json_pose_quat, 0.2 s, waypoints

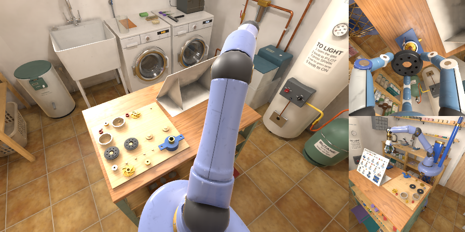R 442 -423 242, 0 1 -100, 53 -85 -1, 66, tips 0 -41 146, 36 20 146, -36 21 147. Base. Head -29 49. Camera 9 113 754, 58 -32 -75, -48 -88 0
{"arm": {"position": [0.442, -0.423, 0.242], "rotation": [0.005, -0.961, -0.277, -0.003], "gripper": 0.066, "thumb": [0.000, -0.041, 0.146], "index": [0.036, 0.020, 0.146], "middle": [-0.036, 0.021, 0.147]}, "base": [0.000, 0.000, 0.000], "head": [-0.499, 0.849]}

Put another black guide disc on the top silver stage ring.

{"arm": {"position": [0.438, -0.440, 0.246], "rotation": [0.000, -0.960, -0.279, -0.003], "gripper": 0.052, "thumb": [0.000, -0.033, 0.145], "index": [0.025, 0.014, 0.144], "middle": [-0.025, 0.015, 0.145]}}
